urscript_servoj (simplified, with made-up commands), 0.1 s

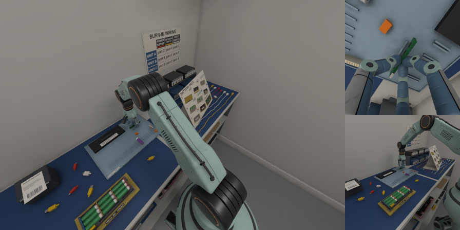R joints 7 45 73 1 55 -9, 596 -81 55, 0 -1 -100, 100 2 0, 2, tips 0 -11 146, 6 5 146, -6 5 145. Torso joints 286. Base. Camera 26 148 680, 47 -53 -70, -75 -66 0
servoj([0.1293, 0.7777, 1.2801, 0.0104, 0.9535, -0.1569])
rq_move(252)
set_thumb([0.000, -0.011, 0.146])
set_index([0.006, 0.005, 0.146])
set_middle([-0.006, 0.005, 0.145])
set_torso([0.286])
set_base([0.000, 0.000, 0.0000])

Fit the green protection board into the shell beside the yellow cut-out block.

servoj([0.0910, 0.6826, 1.4116, 0.0042, 0.9103, -0.1157])
rq_move(255)
set_thumb([0.000, 0.002, 0.140])
set_index([-0.007, -0.005, 0.137])
set_middle([0.006, -0.004, 0.137])
